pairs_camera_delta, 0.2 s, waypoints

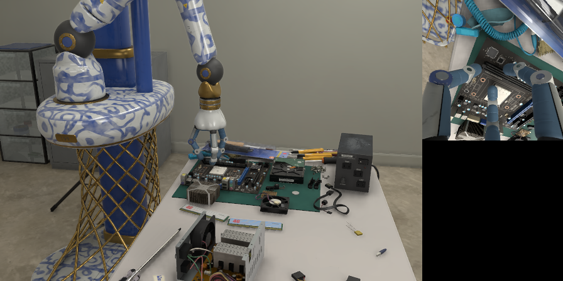R -2 47 1275, 0 94 34, 96 10 -28, 39, tips 0 -28 147, 24 14 146, -24 14 146. Camera 497, -1 -94 -33

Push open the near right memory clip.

position x=+2 y=-7 z=+3 rotation rx=-0.1 ry=+0.3 rz=-0.8 grip=-1 thumb thumb_x=+0 thumb_y=+0 thumb_z=-1 index index_x=+1 index_y=+1 index_z=-1 middle middle_x=-1 middle_y=+1 middle_z=-1
